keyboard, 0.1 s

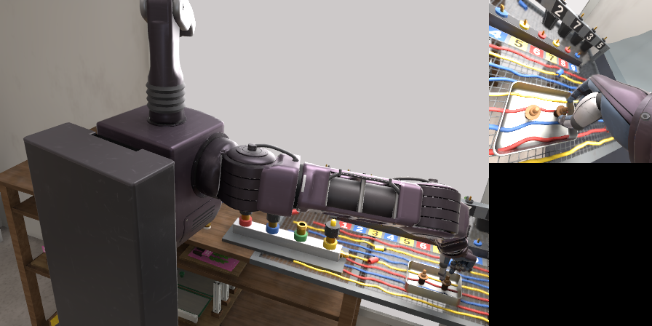R 542 717 854, 0 100 0, 82 0 57, 17, tips 13 19 105, 13 59 105, 6 37 62, -8 35 54, -18 33 49. Base. Camera 773, 2 45 89, 100 -5 0

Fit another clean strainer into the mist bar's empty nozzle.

> a8 r16 w5 x1 ring 0 -1 1
